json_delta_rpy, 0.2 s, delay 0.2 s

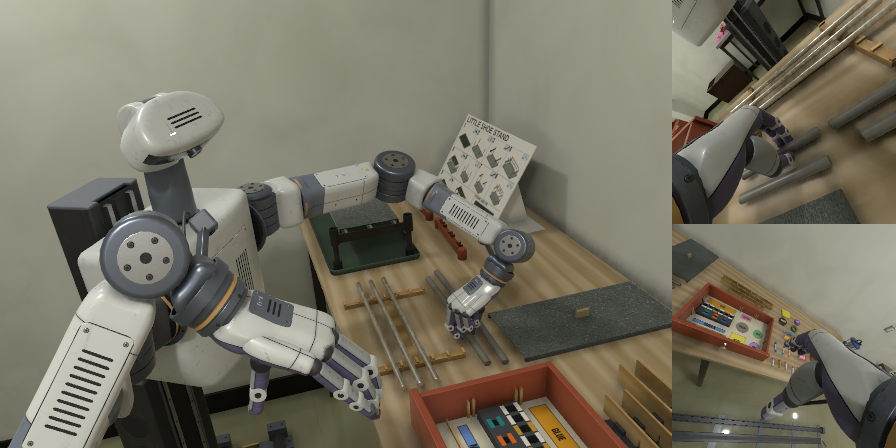R 411 -325 1184, 5 3 -100, 95 29 6, 96, tips 15 -12 123, 21 106 124, 4 106 125, -13 107 122, -28 104 102. L 491 304 814, 0 0 -100, 87 50 0, 11, tips 15 -33 124, 23 -58 125, 6 -59 124, -10 -40 61, -21 -40 55. Base. Camera 607 -710 1572, -32 85 -42, 95 31 -11

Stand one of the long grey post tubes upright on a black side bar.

{"left": {"position": {"x": -1.9, "y": 15.6, "z": 15.8}, "rotation": {"roll": 1.5, "pitch": -1.4, "yaw": -0.5}, "grip": 0.00, "ring": {"ring_x": 0.1, "ring_y": -0.2, "ring_z": -1.4}, "little": {"little_x": -0.1, "little_y": -0.2, "little_z": -0.9}}}
